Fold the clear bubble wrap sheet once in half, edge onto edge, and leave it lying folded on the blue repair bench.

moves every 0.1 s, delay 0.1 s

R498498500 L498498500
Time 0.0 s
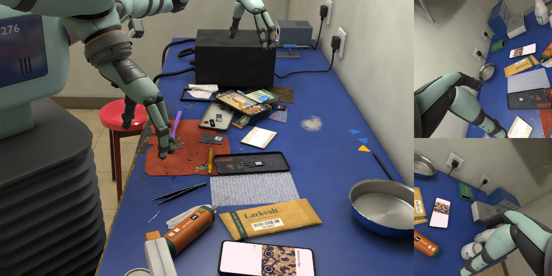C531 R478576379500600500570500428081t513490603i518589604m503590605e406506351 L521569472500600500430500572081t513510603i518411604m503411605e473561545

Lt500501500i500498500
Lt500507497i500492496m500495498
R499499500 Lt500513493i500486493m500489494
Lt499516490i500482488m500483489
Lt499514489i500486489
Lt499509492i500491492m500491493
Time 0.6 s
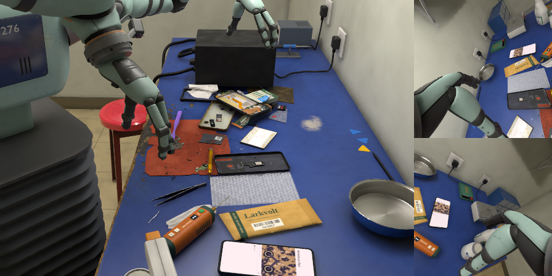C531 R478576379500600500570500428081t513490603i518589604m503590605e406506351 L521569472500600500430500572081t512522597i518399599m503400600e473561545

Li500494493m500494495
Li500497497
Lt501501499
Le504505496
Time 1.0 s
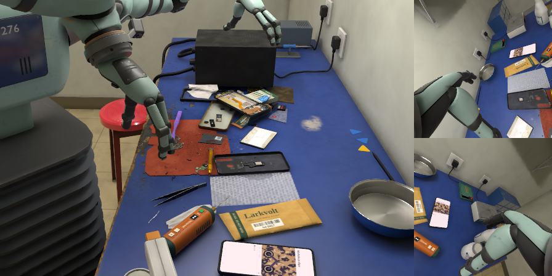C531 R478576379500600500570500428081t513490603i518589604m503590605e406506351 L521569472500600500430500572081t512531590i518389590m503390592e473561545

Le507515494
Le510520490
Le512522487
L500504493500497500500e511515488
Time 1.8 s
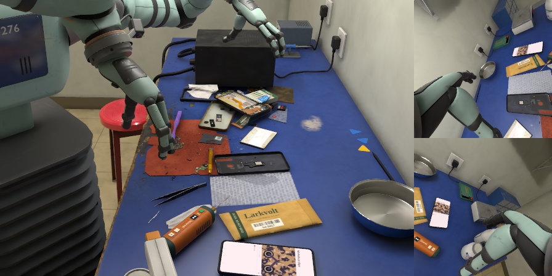C531 R478576379500600500570500428081t513490603i518589604m503590605e406506351 L522576465500600500423500564081t512531589i518390590m503389591e480570538

L503535465500483500500e523486485
L502536466499483500500e526480481
L502538467499483499500e529477476
L502539471499483499500e529490469
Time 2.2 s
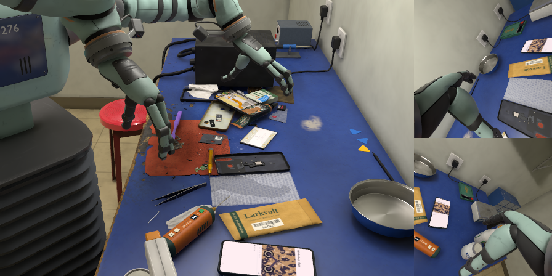C531 R478576379500600500570500428081t513490603i518589604m503590605e406506351 L524592450500600501409499542081t512531589i518390590m503389591e490562532

L502540474499482499500e526516465
L502541476499483499500e519539464
L502543477499483500500
L500542480500484500500
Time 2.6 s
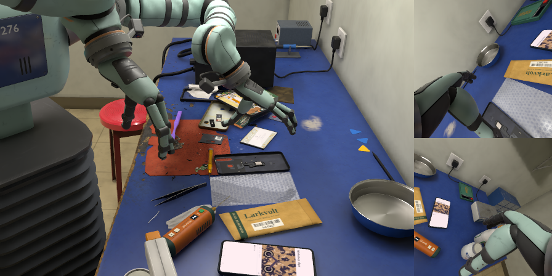C531 R478576379500600500570500428081t513490603i518589604m503590605e406506351 L526611438501600501401501516081t512531589i518390590m503389591e501567517

L499537485500487499500
L498530490500489499500
L499523494500491499500
L499515497499494500500
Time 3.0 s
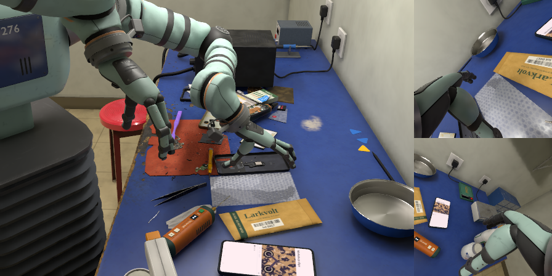C531 R478576379500600500570500428081t513490603i518589604m503590605e406506351 L527628431501600501400501495081t512531589i518390590m503389591e502584504

L499508499499497500500
L499503499
hold
hold
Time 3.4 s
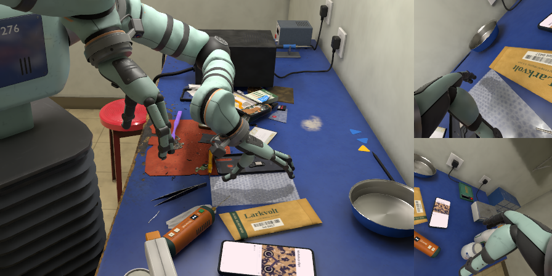C531 R478576379500600500570500428081t513490603i518589604m503590605e406506351 L527633430501600500401501489081t512531589i518390590m503389591e501588502

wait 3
L498497501
L498496501
hold
hold
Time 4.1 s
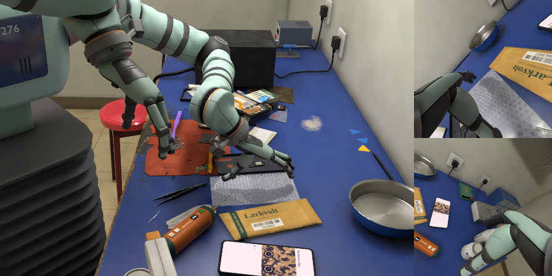C531 R478576379500600500570500428081t513490603i518589604m503590605e406506351 L527633430501600500401501489081t512531589i518390590m503389591e501588502

hold
L499499500
L498502500500499500500
L498504499
L499504499
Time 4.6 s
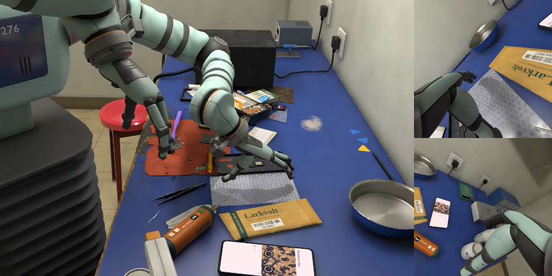C531 R478576379500600500570500428081t513490603i518589604m503590605e406506351 L527634430501600500401501488081t512531589i518390590m503389591e501589502

L499503500
L498503500
L498504500
L499504500
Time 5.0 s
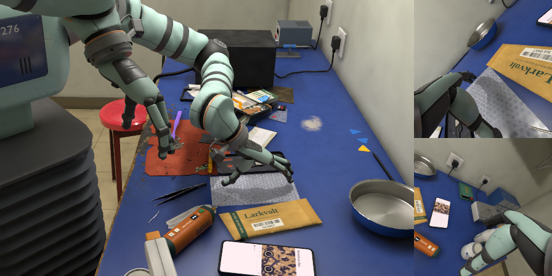C531 R478576379500600500570500428081t513490603i518589604m503590605e406506351 L526636430501600500401501488081t512531589i518390590m503389591e500590502

L499503500
L499502500
L499502500
L499503500
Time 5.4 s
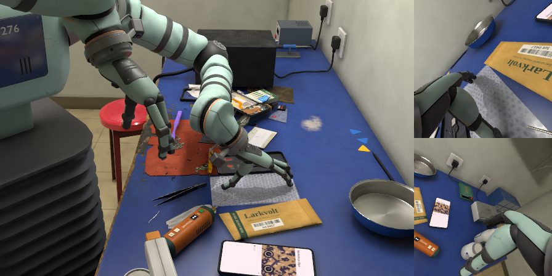C531 R478576379500600500570500428081t513490603i518589604m503590605e406506351 L527638430501600500401501488081t512531589i518390590m503389591e500591502

L499503500
L498504500
L499498500
Li500501500
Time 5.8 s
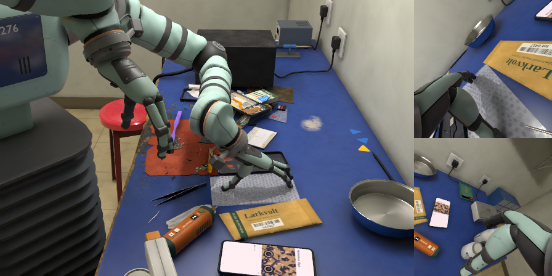C531 R478576379500600500570500428081t513490603i518589604m503590605e407506351 L527639430501600500401501488081t512532589i518389590m503389590e499591502

L499499500
Lm500501500
Lt501499500
hold
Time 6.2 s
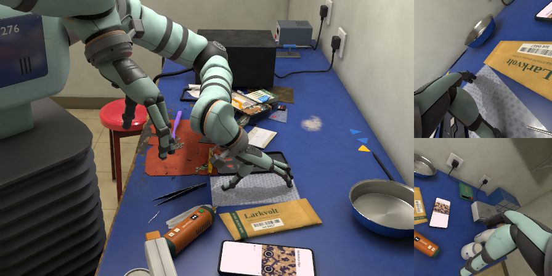C531 R478576379500600500570500428081t513490603i518589604m503590605e407506351 L527639430501600500401501488081t513532589i518390590m503389590e499591502

hold
L499500500m500501501
Lt500498502i500501501
Lt500491507i500506504m500504502
L499498500t500483511i499512507m500508504
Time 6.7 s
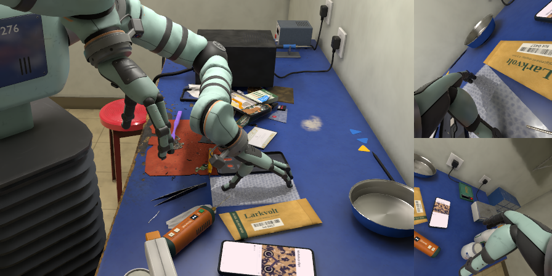C531 R478576379500600500570500428081t513490603i518589604m503590605e406506351 L527639430501600500401501488081t513531589i518391590m503389590e499591502

L499497500t500472515i499519509m500512505
Lt501472513i499518508m500510504
L499500501t501474511i500516506m500507503
L499501501t502476508i500513504m500505502
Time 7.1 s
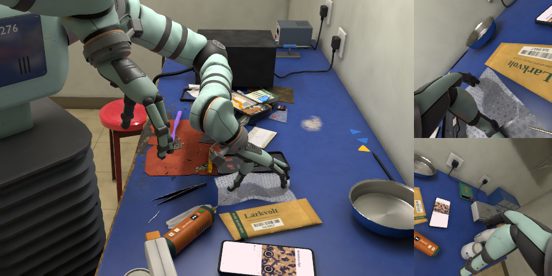C531 R477576379500600500570500428081t513490603i518589604m503590605e407506351 L526637429501600500401501488081t512515599i517405598m503401595e500591502

L500502501t502477506i500511503m500505502
L500503501t502476504i500509503m500505503
L500503501t501477503i500514505m500513507
L500503501t500482502i500509504m500510506
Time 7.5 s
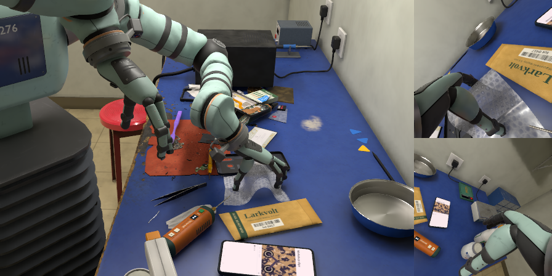C531 R477576379500600500570500428081t513490603i518589604m503590605e407506351 L526636429499600499401499488078t513503605i517418602m503407599e500590502

L500504501t500497500i501498501m500503503
L500504501t500512498i501488499m500495501
Lt500516497i501485498m500493501
Lt500517496i501488498
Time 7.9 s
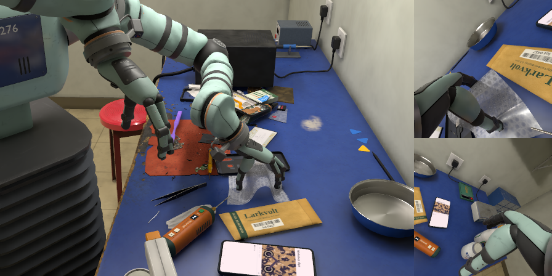C531 R478576379500600500570500428081t513490603i518589604m503590605e407506351 L527635429500600500401500488077t513503605i517415604m503411604e500590502

Lt500511496i501493498m500498500
Lt501507497
Li500501500
L499500501t500496502i500505502
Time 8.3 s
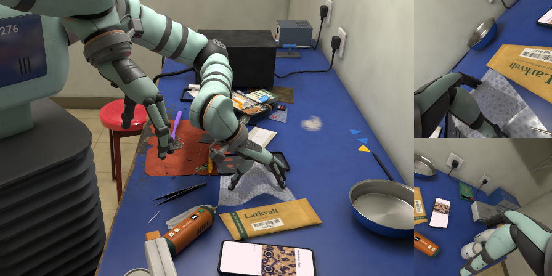C531 R478576379500600500570500428081t513490603i518589604m503590605e407506351 L527636429501600500401501488081t513518600i518405602m503407603e500590502

Lt500486505i499510504m500503501
L499499500t500477506i499515504m500507501
Lt501468505i499521505m500510502
Lt501459501i499526503m500514501
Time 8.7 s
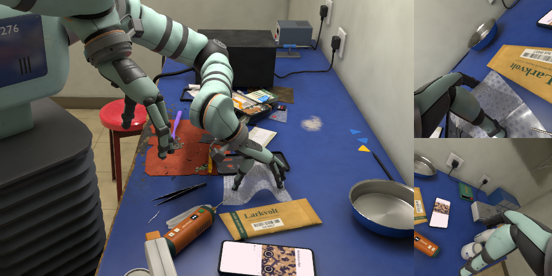C531 R478576379500600500570500428081t513490603i518589604m503590605e407506351 L527635429501600500401501488080t513505605i517416606m504411604e500590502

Lt501469500i500520502m500510502
Lt501482498i500513499m500508501
Lt501495496i501514495m500514499
Lt501492495i501516495m500521498
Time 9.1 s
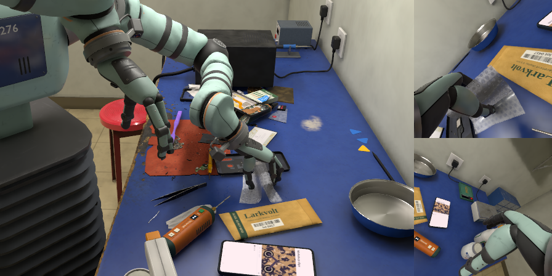C531 R478576379500600500570500428081t513490603i518589604m503590605e407506351 L527635429502600500401501488030t513472605i517436607m504424606e500590502

Lt500494497i500513497m500519498
Lt500499500i500505500m500510500
Lt499503501i500500501
Lt499504501i500498501
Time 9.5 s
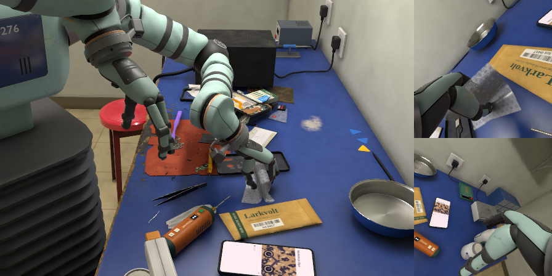C531 R478576379500600500570500428081t513490603i518589604m503590605e407506351 L527636429501600500401501488010t513469603i517450604m504444605e500590502

Li500499501
Lt500503501
Li500498501
Lt500504501i500497501m500499500
L498499501t499516502i501484502m500487501
L498497501t499533501i501466500m500470500
L499497500t500540497i500459496m500467498
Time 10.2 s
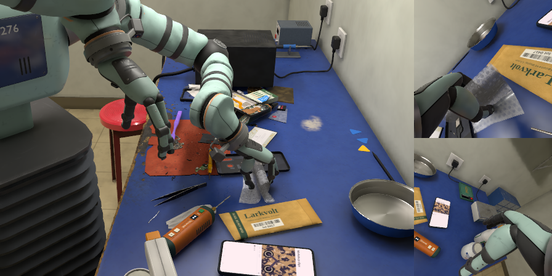C531 R478576379500600500570500428081t513490603i518589604m503590605e407506351 L527635429501600500401501488019t513475604i517447605m504441605e500590502

L499497500t501534494i500466493
L498496500t501524491i500483494m500487496
L498493500t500508496i500496498
L499489500t500500499
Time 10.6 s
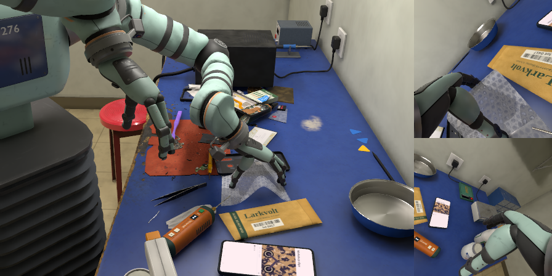C531 R478576379500600500570500428081t513490603i518589604m503590605e406506351 L527634430501600500401501488081t513517600i518404601m503408603e500590502

L499486500t500496502i500506503m500502501
L499486500t500502499i500501501m500499500
L499487500t500501500i500504502m500503502
L498490500t500495503i500507503m500508502
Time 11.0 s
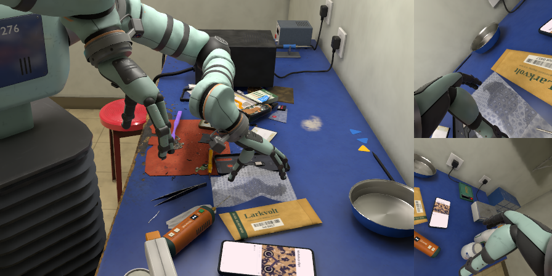C531 R478576379500600500570500428081t513490603i518589604m503590605e406506351 L527630430501600500401501488081t513518599i518407602m503406603e501588502

L498492500t500490505i500513503m500512502
L497495500500500501500t500489504m500511501
L497497500t500487503i500508501m500510501
L496498500t500489501i500509500m500512500
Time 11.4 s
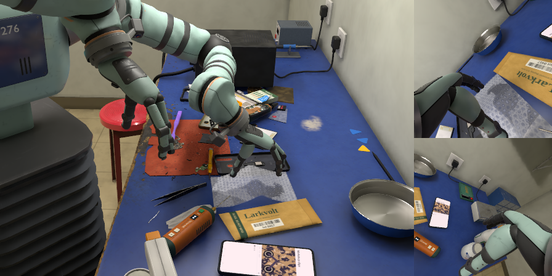C531 R478576379500600500570500428081t513490603i518589604m503590605e406506351 L526627429500600500401500488081t513511603i518418605m504417605e502587502

L495500500t500494500i500511500m500511500
L496501500t500493500i500505500m500505500
L496501500t500494500i500504500m500503500
L496502500t500494500m500502500
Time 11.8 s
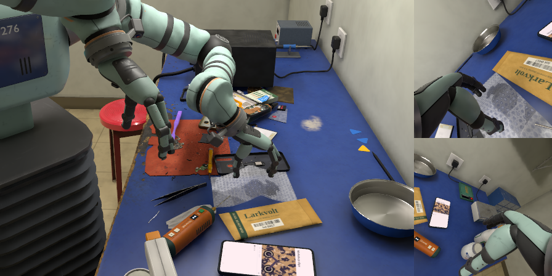C531 R478576379500600500570500428081t513490603i518589604m503590605e406506351 L525627429500600500401500488059t513500604i518428605m504429605e502587502

L496503500t500495500
L496503500t500498500i500502500
L496502500t500491500i500506500m500503500
L497502500t500497500i500501500m500501500
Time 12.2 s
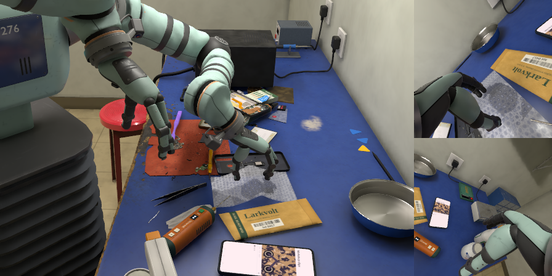C531 R478576379500600500570500428081t513490603i518589604m503590605e406506351 L524629429500600500401500488051t513494604i518431605m504431605e501588502

L498502500i500499500m500499500
L498501500m500499500
L498500500
L499499500i500499500
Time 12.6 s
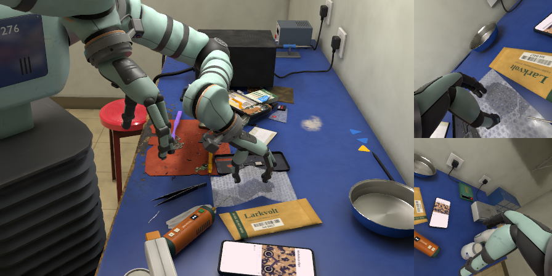C531 R478576379500600500570500428081t513490603i518589604m503590605e406506351 L523631429500600500401500488047t513490604i518432605m504431605e501589502

hold
hold
L498503499500499500500
L497507499500497499500
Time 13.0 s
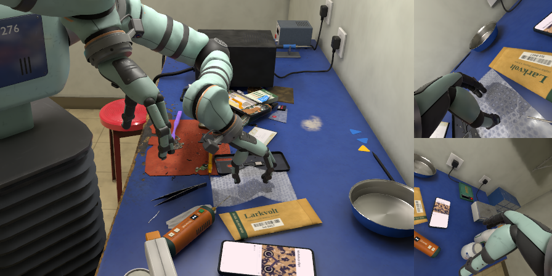C531 R478576379500600500570500428081t513490603i518589604m503590605e406506351 L523631429500600500401500488047t513490604i518431605m504431605e501589502

L497507499
L498506500
L499504500
L499501500
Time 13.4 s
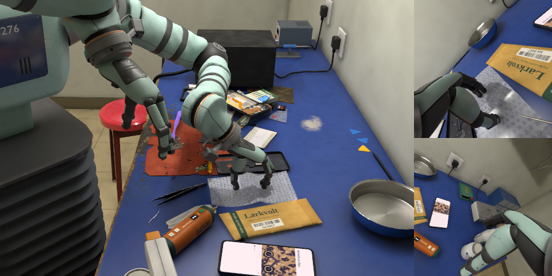C531 R478576379500600500570500428081t513490603i518589604m503590605e406506351 L523635429501600500401501485047t513490604i518431605m504431605e500592501

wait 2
L499500500
L499501500500500499500t500497500i500502500m500502500
Lt500494500i500504500
Lt501487499i500508500m500504500
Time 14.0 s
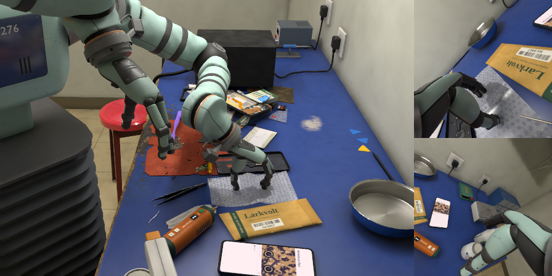C531 R478576379500600500570500428081t513490603i518589604m503590605e407506351 L523635429501600500401501485047t513491604i518431605m504431605e499592501

Lt501482497i500511498m500505499
Lt501483497i500510498m500506499
Li500508499m500506500
L498499500t500494499i500506499m500505500
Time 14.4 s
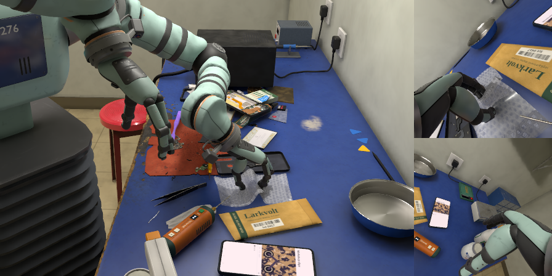C531 R478576379500600500570500428081t513490603i518589604m503590605e407506351 L523635429501600500401501485027t513478603i518440604m504436604e499592501

Lt500497500i500505500m500504500
L498497500t500497500i500504500m500503500
L498494501t500497500i500504500m500503500
L499490501t500496499i500504499m500503500
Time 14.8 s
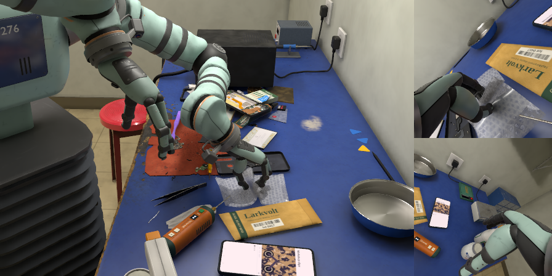C531 R478576379500600500570500428081t513490603i518589604m503590605e407506351 L523635429502600500401502485012t514470602i518447604m504443604e499592500

L499486500t500494499i500505499m500504500
L498482499t500494499i500505499
L499479500t501494498i499505499m500503499
L499478500t501493498i499506499m500504500
